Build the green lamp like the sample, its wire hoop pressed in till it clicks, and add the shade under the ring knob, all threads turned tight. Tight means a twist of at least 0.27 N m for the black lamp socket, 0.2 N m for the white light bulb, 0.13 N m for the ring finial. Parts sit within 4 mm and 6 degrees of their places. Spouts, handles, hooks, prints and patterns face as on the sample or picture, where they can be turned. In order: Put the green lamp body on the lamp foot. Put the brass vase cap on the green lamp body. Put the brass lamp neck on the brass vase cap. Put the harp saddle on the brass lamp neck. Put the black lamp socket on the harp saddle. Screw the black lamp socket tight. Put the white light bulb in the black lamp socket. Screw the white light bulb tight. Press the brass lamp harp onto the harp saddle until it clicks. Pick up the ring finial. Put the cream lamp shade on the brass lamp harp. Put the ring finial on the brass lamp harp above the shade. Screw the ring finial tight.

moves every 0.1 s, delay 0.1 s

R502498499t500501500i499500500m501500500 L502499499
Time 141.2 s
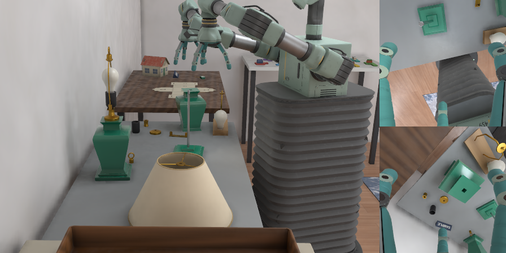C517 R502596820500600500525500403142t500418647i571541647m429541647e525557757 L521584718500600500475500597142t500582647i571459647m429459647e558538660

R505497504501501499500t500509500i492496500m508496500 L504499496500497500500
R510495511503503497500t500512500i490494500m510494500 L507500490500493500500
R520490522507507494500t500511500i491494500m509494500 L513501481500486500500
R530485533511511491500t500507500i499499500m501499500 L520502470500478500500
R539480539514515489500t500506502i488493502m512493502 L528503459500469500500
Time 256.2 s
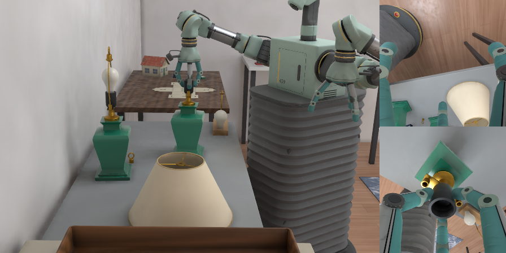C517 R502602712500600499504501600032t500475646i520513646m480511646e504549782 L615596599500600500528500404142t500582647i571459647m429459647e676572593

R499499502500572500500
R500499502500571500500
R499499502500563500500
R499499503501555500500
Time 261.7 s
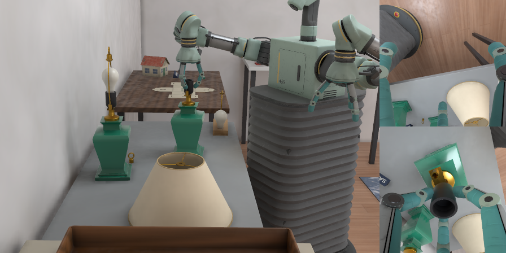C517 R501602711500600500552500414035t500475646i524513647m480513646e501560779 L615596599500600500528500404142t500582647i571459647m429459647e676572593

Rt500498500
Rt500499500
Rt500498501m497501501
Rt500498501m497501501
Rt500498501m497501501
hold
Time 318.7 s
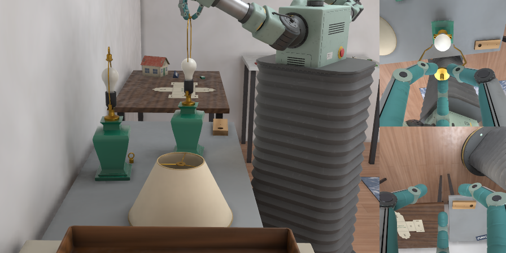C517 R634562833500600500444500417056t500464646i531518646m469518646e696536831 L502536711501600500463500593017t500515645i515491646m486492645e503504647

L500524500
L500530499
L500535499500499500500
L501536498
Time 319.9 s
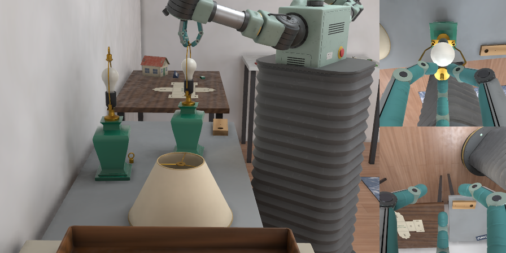C517 R634562833500600500444500417056t500464646i531518646m469518646e696536831 L502562712500600499462501592017t500516645i515492646m486492645e497520644

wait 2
L501499499
L501500499500499500500
L501501499
L501503499
L501505499
L501506498
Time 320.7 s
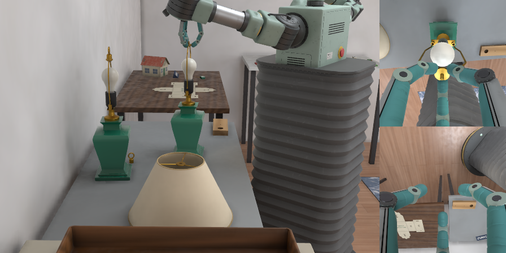C517 R634562833500600500444500417056t500464646i531518646m469518646e696536831 L502562712500600498461501592017t500516645i515492646m486492645e497521645

L501506498
L501506499
L500506499
L500506499
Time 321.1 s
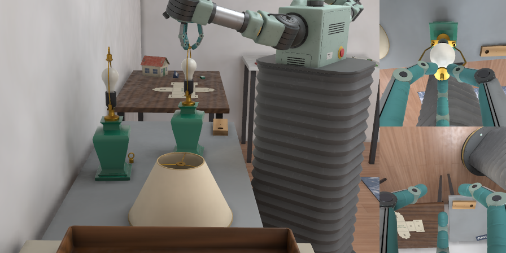C517 R634562833500600500444500417056t500464646i531518646m469518646e696536831 L502565712500600498461501592017t500516645i515492646m486492645e497522644

L500505499
L501504498
L501503498t501473483i465520469
L501502498
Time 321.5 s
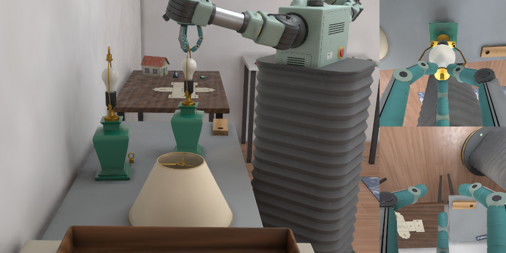C517 R634562833500600500444500417056t500464646i531518646m469518646e696536831 L502567712500600498461501592017t500516645i515492646m486492645e496523644

L501502499
hold
L501501499
hold
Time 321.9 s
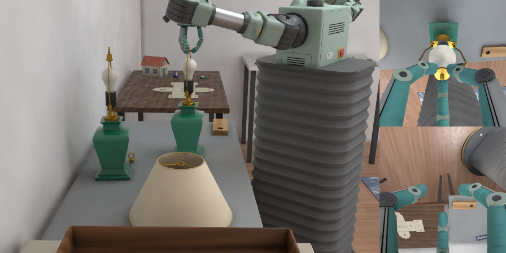C517 R634562833500600500444500417056t500464646i531518646m469518646e696536831 L502568712500600499461501592017t500516645i515492646m486492645e496524644

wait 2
L500501499
L500502499
L500503499
hold
L500504498
L500505498
L500506498
hold
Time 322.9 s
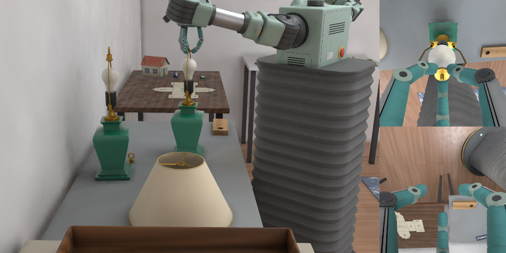C517 R634562833500600500444500417056t500464646i531518646m469518646e696536831 L502568712500600499461501592017t500515645i515492646m486492645e496524644

L501506499
L501507499
L501508499
L500499499500500500500
Lt500472482i465519471m533519472
hold
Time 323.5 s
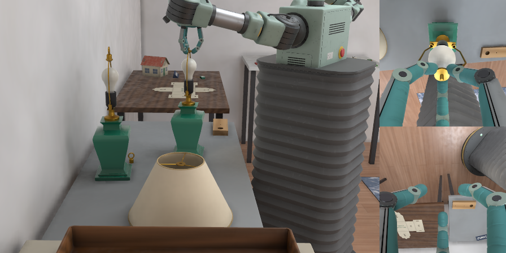C517 R634562833500600500444500417056t500464646i531518646m469518646e695536831 L502568712499600499461501592017t500515645i515492645m486492645e496524644

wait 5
L501499499
hold
L501498499
hold
hold
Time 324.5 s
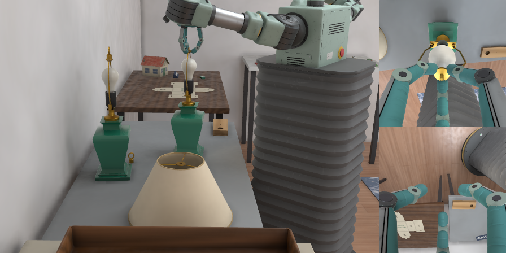C517 R634562833500600500444500417056t500464646i531518646m469518646e696536831 L502568712500600499461501592017t500515645i515491645m486491645e496524644

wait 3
Lt500485492i480511488m519511488
Lt500499500i499500500m501500500
Lt500502500i501499500m499499500
Lt500503500i502499500m498499500
Lt500503499i502499499m498499499
Lt500506500i504498500m495498500
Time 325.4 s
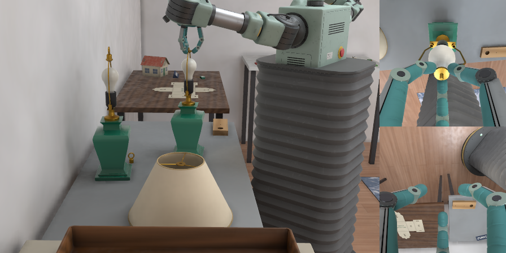C517 R634562833500600500444500417056t500464646i531518646m469518646e696536831 L502568712499600499461501592022t500518646i518490646m484490646e496524644

Lt500506501i504497500m495498501
Lt500505501m495498501
hold
hold
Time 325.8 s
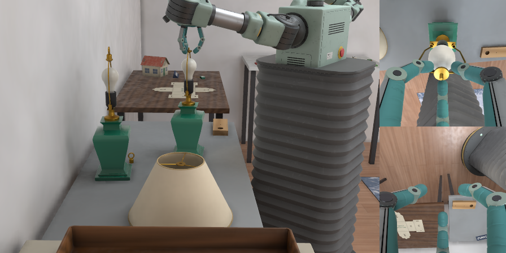C517 R634562833500600500444500417056t500464646i531518646m469518646e696536831 L502568712499600499461501592033t500524646i522487646m479488646e496524644

Lt500501500
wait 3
L500492498
L498484497
L488473493
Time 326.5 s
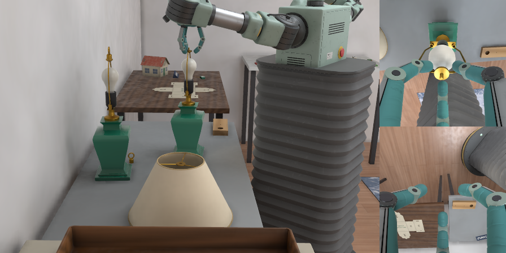C517 R634562833500600500444500417056t500464646i531518646m469518646e696536831 L502567712500600499461501592036t500526646i522487646m478487646e496524644

L477470489500501500500
L465481484
L458500480500502500500
L459526480
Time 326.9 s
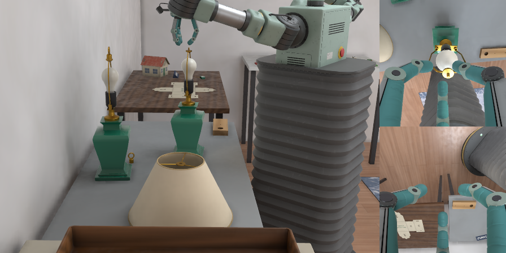C517 R634562833500600500444500417056t500464646i531518646m469518646e696536831 L494559709500600499462501592036t500526646i522487646m478487646e498519642

L464546483
L470559486500501500500
L473563487
L474563487
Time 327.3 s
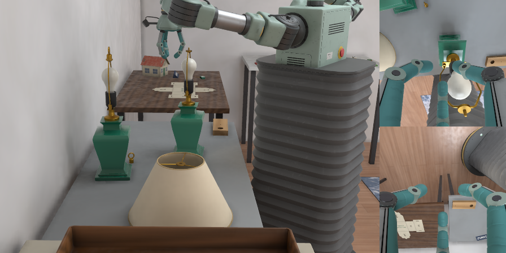C517 R634562833500600500444500417056t500464646i531518646m469518646e696536831 L482574704500600499463501593036t500526646i522487646m478487646e498526637

L474563487501501501500
L474563488
L474563487
L473563488500501500500
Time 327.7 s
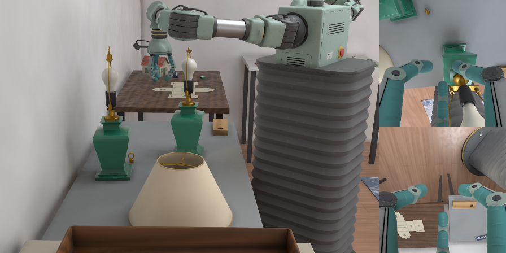C517 R634562833500600500444500417056t500464646i531518646m469518646e696536831 L473595700500600499464501593036t500526646i522487646m478487646e497537634

L473563488
L473563488
L474563488501501501500
L474563487501501501500
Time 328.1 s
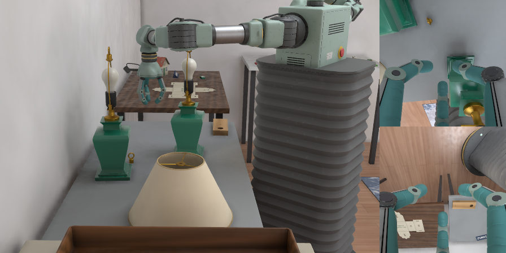C517 R634562833500600500444500417056t500464646i531518646m469518646e696536831 L464617696501600499465501594036t500526646i522487646m478487646e496546635

L474563487
L474563487
L474562488500501501500
L476557489
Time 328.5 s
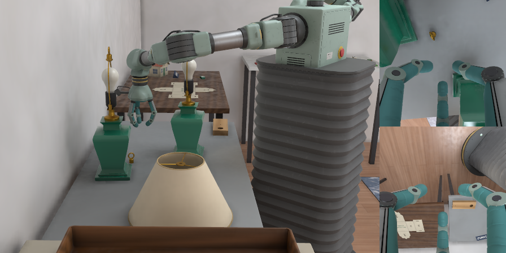C517 R634562833500600500444500417056t500464646i531518646m469518646e696536831 L455638692501600500465501594036t500526646i522487646m478487646e496555639

L479551490
L485538492
L490527494501501500500
L495513497
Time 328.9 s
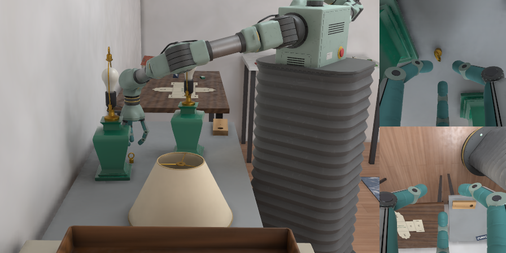C517 R634562833500600500444500417056t500464646i531518646m469518646e696536831 L448655689500600499466501594036t500526646i522487646m478487646e495565646

hold
L500500499500500501500
hold
hold
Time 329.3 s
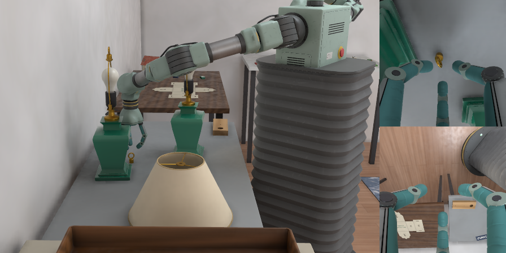C517 R634562833500600500444500417056t500464646i531518646m469518646e696536831 L447657689500600500467500594036t500526646i522487646m478487646e495567648

hold
L500504498500502500500
L499511497500503500500t500498500i498501500m502501500
L498520497500504500500t500497499i496503498m505503498
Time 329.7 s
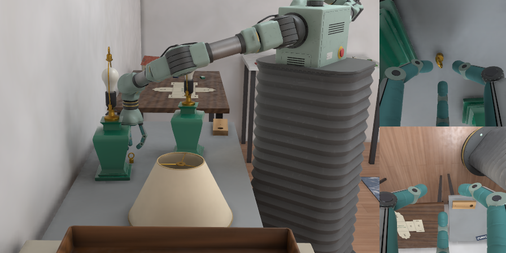C517 R634562833500600500444500417056t500464646i531518646m469518646e696536831 L447658688500600500468500595036t500526646i522487646m478487646e495568647

L499525497t500498500i498501500m502501500
L499525497t500496499i495503498m505503498
L501523496t500500501i501500501m499499501
L501518497t500496499i495503498m505503498
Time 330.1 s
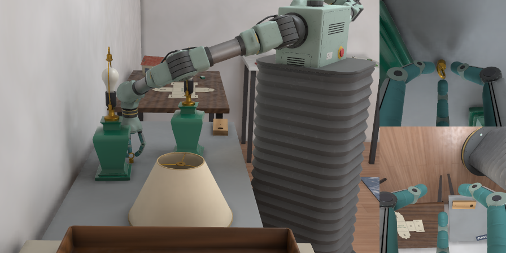C517 R634562833500600500444500417056t500464646i531518646m469518646e696536831 L446666688500600500470500596027t500522646i518489645m482489645e496572651

L501513497t500502501i502499502m498499502
L501507498m498499501
L501503499
hold
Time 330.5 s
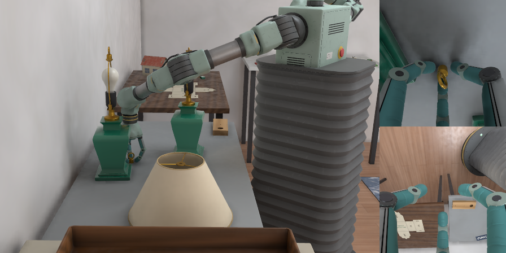C517 R634562833500600500444500417056t500464646i531518646m469518646e696536831 L446671687500600500470500596029t500523646i519489647m481489646e497576653

Lt500496500i496502500m503502500
Lt500495500i495503500
Lt500495500m504502500
Lt500495500i495503500m504502500
